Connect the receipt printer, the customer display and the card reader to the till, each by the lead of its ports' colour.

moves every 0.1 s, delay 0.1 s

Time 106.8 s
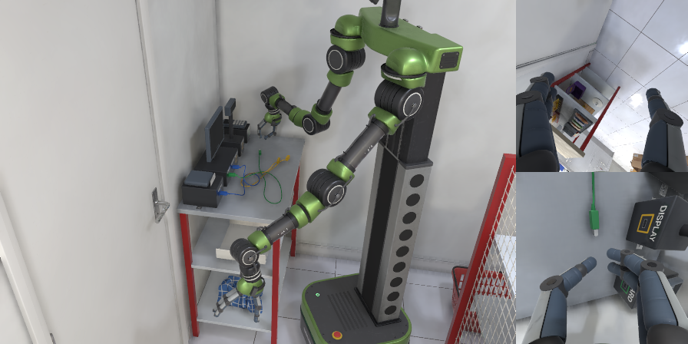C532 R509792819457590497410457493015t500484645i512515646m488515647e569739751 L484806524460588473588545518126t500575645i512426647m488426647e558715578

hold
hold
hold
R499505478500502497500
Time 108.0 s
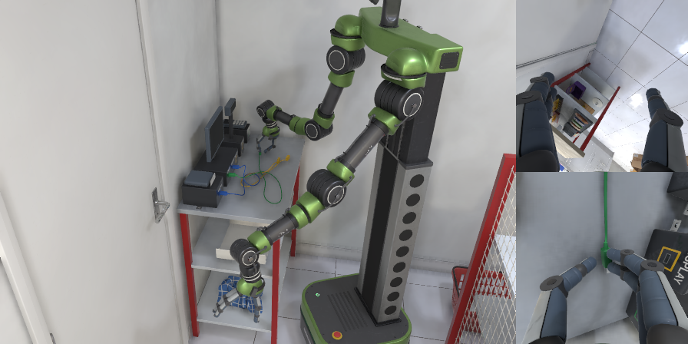C532 R507805804464593499407464497014t500484645i512515646m488515646e571742742 L484806524460588473588545518126t500575645i512426647m488426647e558715578

R496504500500500502500
R494503499500500500500
R493504499500500497500
R492504500500500491500i500500501
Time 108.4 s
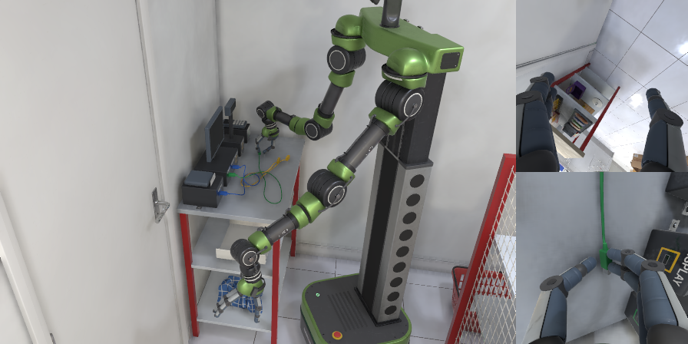C532 R505806804463593499407463497016t500484645i512516646m488516647e570741743 L484806524460588473588545518126t500575645i512426647m488426647e558715578

R493504500500500486500
R495504500500500482500
R498503499500500481500i500498500m500498500
R500503499500500482500
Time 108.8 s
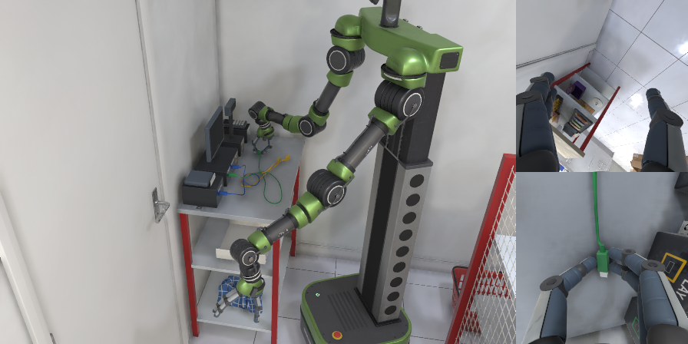C532 R503807804480598500402480497015t500484645i512517647m488517647e562738747 L484806524460588473588545518126t500575645i512426647m488426647e558715578

R501502499500500484500t500506498i500492498m500494498
R501502500500500489500t500522489i500480491m500481492
R501503500t500535477i500469483m500470484
Rt500538472i500466480m500467481
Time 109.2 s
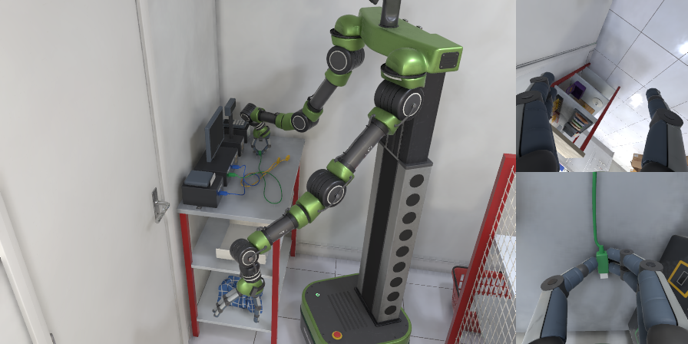C532 R504808804495600500400495497010t500488643i512514646m488514646e555734751 L484806524460588473588545518126t500575645i512426647m488426647e558715578

Rt500536474m500467481
Rm500466481
Rt500534476
Rm500466480
hold
R502494501501496500500
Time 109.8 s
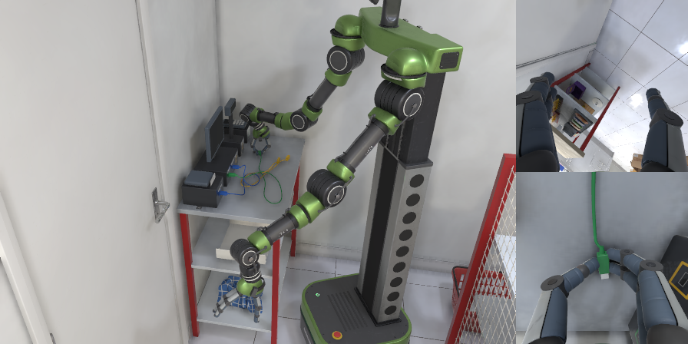C532 R504808804495600500400495497009t500489642i512514646m488515646e555734751 L484806524460588473588545518126t500575645i512426647m488426647e558715578

R502483502502489501500
R502470507502481501500
R503462513501473499500
R505461520501467498500
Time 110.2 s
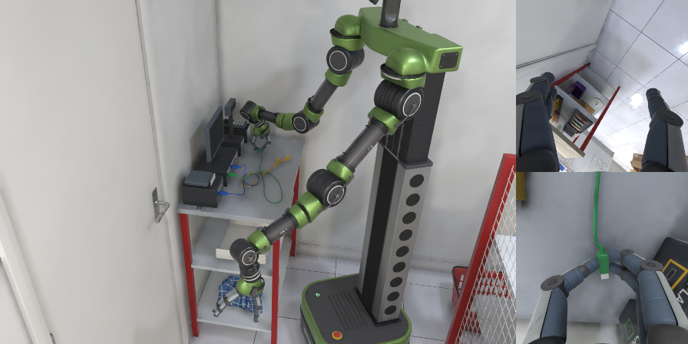C532 R504801806494600500402494479009t500489642i512514646m488515646e557736749 L484806524461588473588545518126t500575645i512426647m488426647e558715578

R506465527501464497500
R506472534502464498500
R506478539502464498500
R505486542502463498500
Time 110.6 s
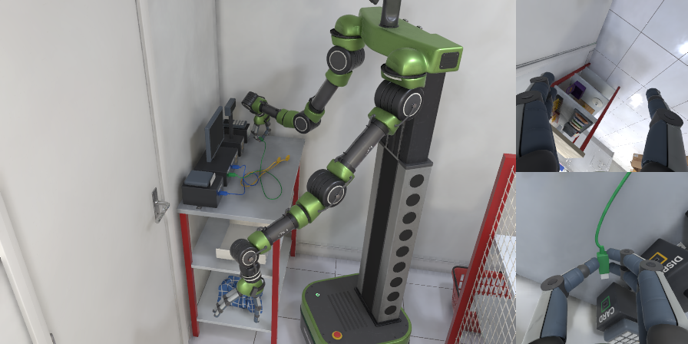C532 R505790817497600499419497441009t500489642i512514646m488515646e558736750 L484806524461588473588545518126t500575645i512426647m488426647e558715578

R504492544502463498500
R502500543502463498500
R499507543501464499500
R496514538501466499500t500534478i500466480
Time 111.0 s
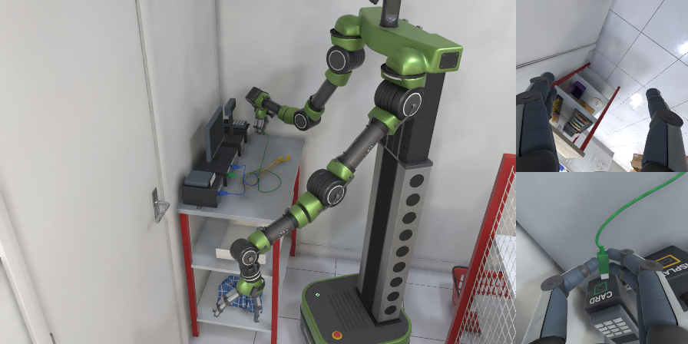C532 R506790832499600500452499412009t500489642i512514646m488515646e558734755 L484806524460588473588545518126t500575645i512426647m488426647e558715578

R493519530501469500500
R492520521501477500500
R491520512501486500500
R491515507
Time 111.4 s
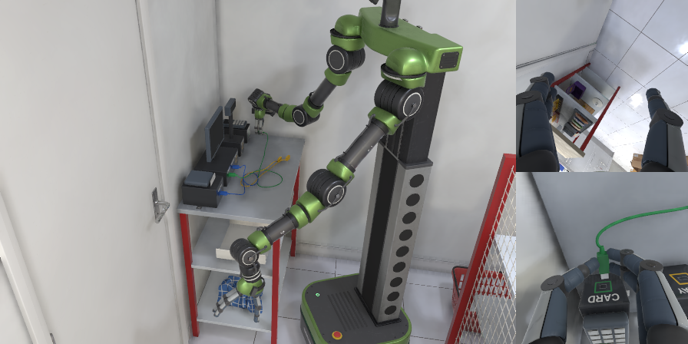C532 R503796840500600500479500402009t500489642i512514646m488514646e557731759 L484806524460588473588545518126t500575645i512426647m488426647e558715578

R491508503
R491503502
R493500501
R496499500
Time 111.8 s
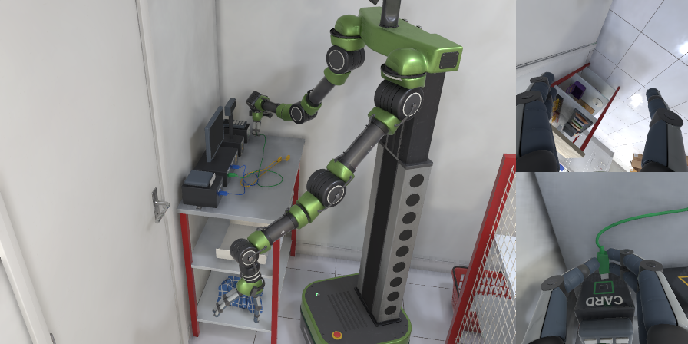C532 R500799842500600500481500402009t500489642i512514646m488514646e554729761 L484806524461588473588545518126t500575645i512426647m488426647e558715578

hold
hold
Rm500465479
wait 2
R501499500
R500499500
R498499501498500500500
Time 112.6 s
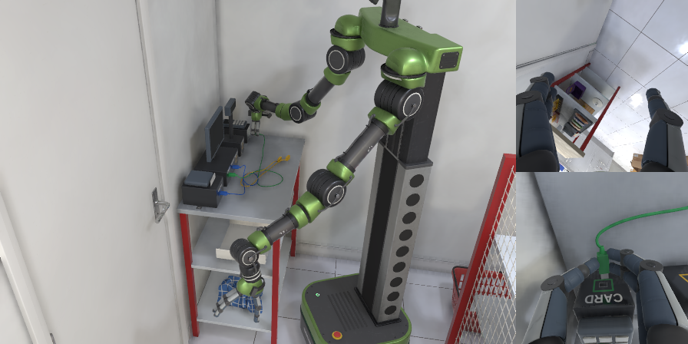C532 R499799842500600500481500402009t500489642i512514646m488514646e554729762 L484806524461588473588545518126t500575645i512426647m488426647e558715578

R497499503495500501500
R496499504494501501500
R495499504493501501500
R495498504494501500500
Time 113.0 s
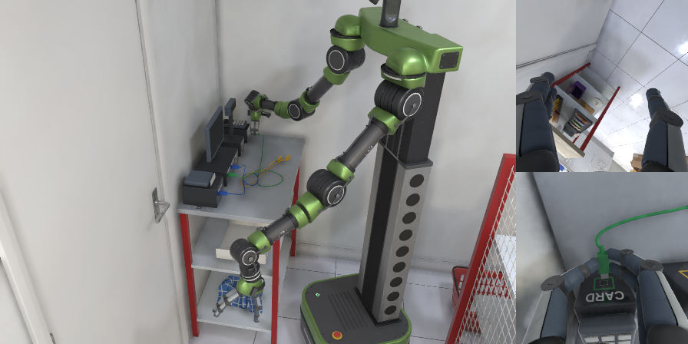C532 R498799843500600495480495402009t500489642i512514646m488514646e551725766 L484806524461588473588545518126t500575645i512426647m488426647e558715578

R495498503
R495498502t500533478i500465479
R494498501
R494498500
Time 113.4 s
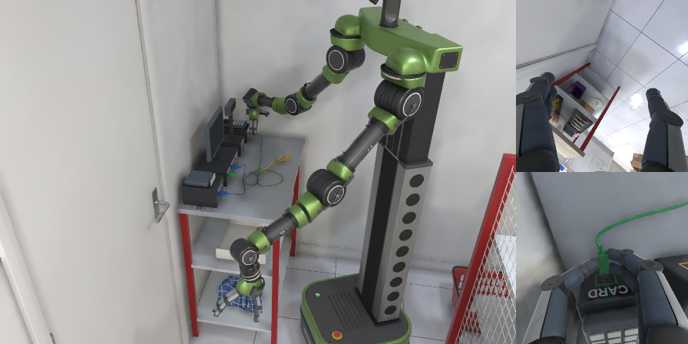C532 R495799844500600491480491402009t500489642i512514646m488514646e548721769 L484806524461588473588545518126t500575645i512426647m488426647e558715578

R494498501
R493498501
R491498502500500501500
R491497502
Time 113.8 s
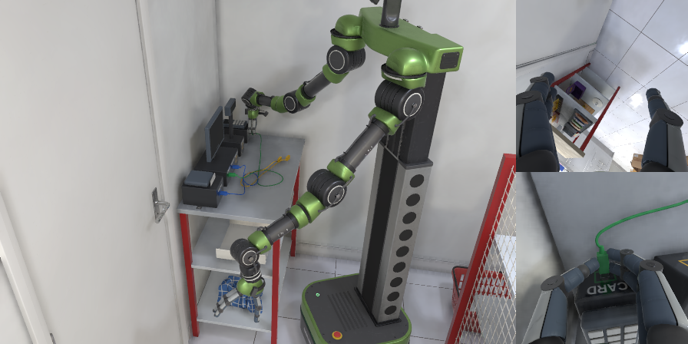C532 R494799844500600491480491403009t500489642i512514646m488514646e546719770 L484806524460588473588545518126t500575645i512426647m488426647e558715578

R490497502
R489496502t500533479m500465478
R487496503
R485496503t500535475i500466481m500467481
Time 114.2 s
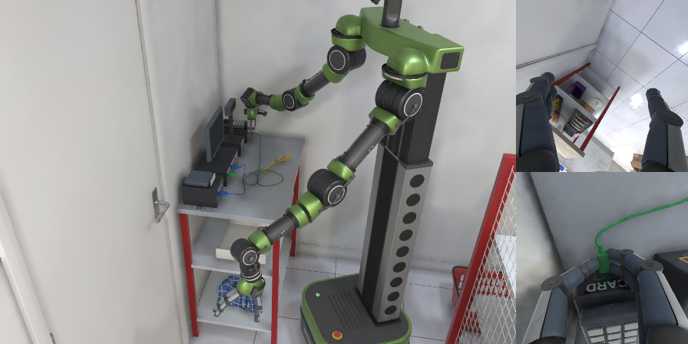C532 R493799844501599490480490403009t500489643i512514646m488514646e545717772 L484806524460588473588545518126t500575645i512426647m488426647e558715578

R485496504
R485495503
R500500500500500500500 B500500500
R500499500501501500500
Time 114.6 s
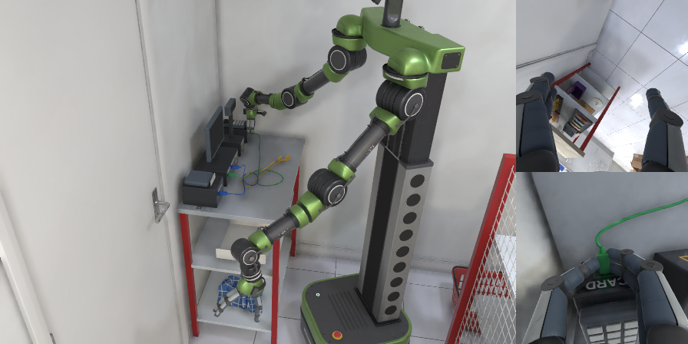C532 R492799844500599490481490402009t500489642i512515646m488515646e544716772 L484806524460588473587545518126t500575645i512426647m488426647e558715578

hold
hold
hold
R499499500500501500500
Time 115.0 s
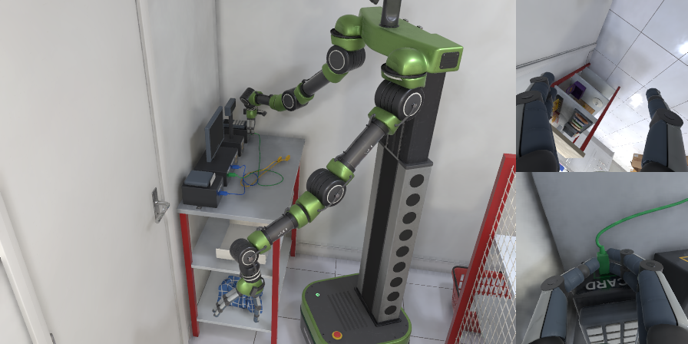C532 R492799844500600490481490402009t500489642i512515646m488515646e545718771 L483806524461588473588545518126t500575645i512426647m488426647e558715578

R499498499t500531480i500470484m500471485
R501497499501501501500t500514493i500487495m500487495
R504497498t500499500i500501500m500501500
R505497498t500498500i500502500m500502500
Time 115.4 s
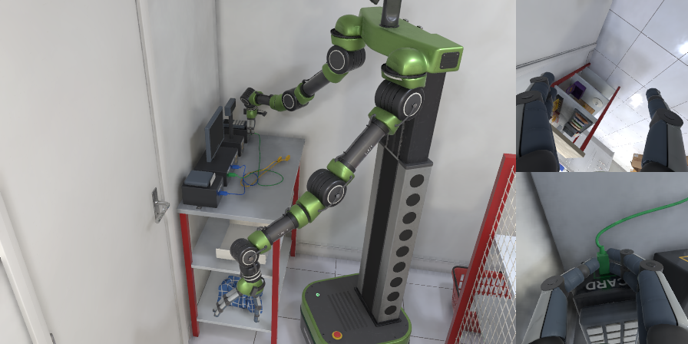C532 R493799844499600490481490402010t500488643i512515647m488515647e547719770 L484806524460588473588545518126t500575645i512426647m488426647e558715578

R506496498t500497500i500503500m500503500
R507492498
R507488498
R505488498i500501500m500501500
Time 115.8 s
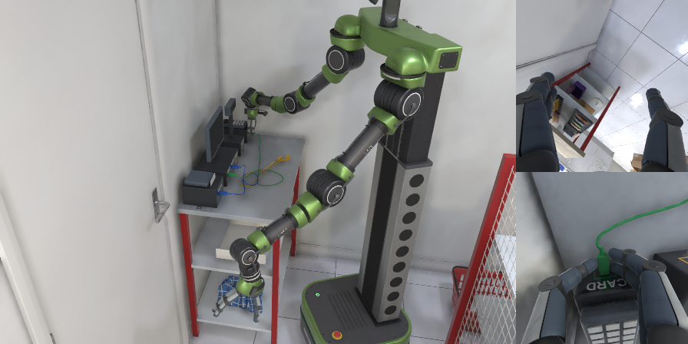C532 R494797844499600491480491402016t500485643i512518647m488518647e548722769 L483806524460588473588545518126t500575645i512426647m488426647e558715578

Rt500497502i500502500m500501500
Rt500496502m500501500
Rt500495502m500501500
hold
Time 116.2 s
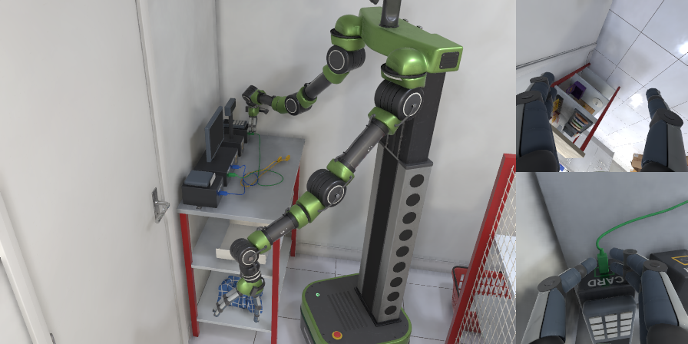C532 R495795844499600491480491402020t500482644i512520647m488519647e549722768 L483806524460588473588545518126t500575645i512426647m488426647e558715578

hold
hold
Rt500499501
R501498499
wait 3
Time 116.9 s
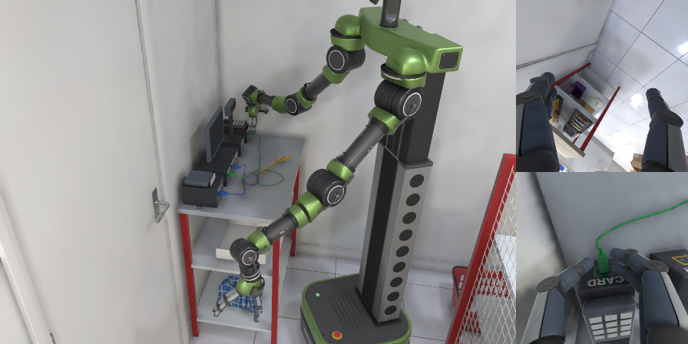C532 R495795844499600491480491402024t500479646i512520647m488519647e549722768 L483806524460588473588545518126t500575645i512426647m488426647e558715578

R501497499 L502498500
R501492499e498491501 L502492500e498490499
R501483499e498482501 L502483500e498481499
R501474499e498474501 L502474500e498474499
R502468499e499472500 L502468500e500473500
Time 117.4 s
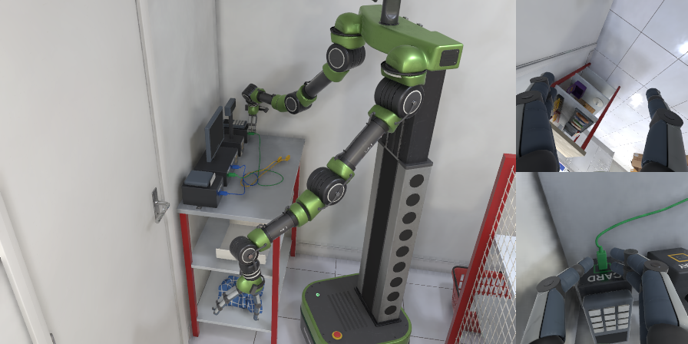C532 R494790843499600491480491402024t500479646i512520647m488519647e549718768 L483801524460588473588545518126t500575645i512426647m488426647e559711578

R502466499e499472500 L502467500e501474501
R502468499e499472500 L502468500e500473500
R502474499e498471501 L502474500e496468498
R501483499e497475502 L501483499e493470496
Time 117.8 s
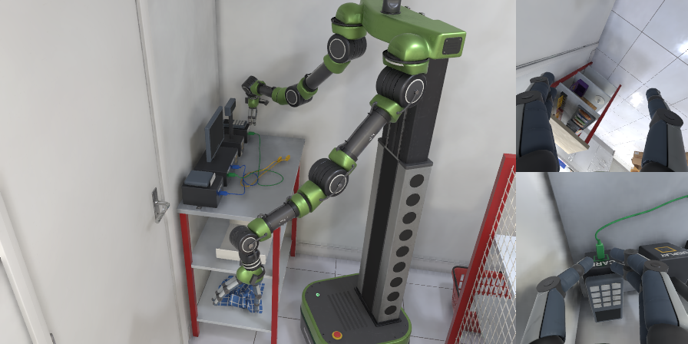C532 R495780843499600491480491402024t500479646i512520647m488519647e549709768 L484791524460588473588545518126t500575645i512426647m488426647e559703578

L501492499
hold
R501498499500500500500 L502499500
hold
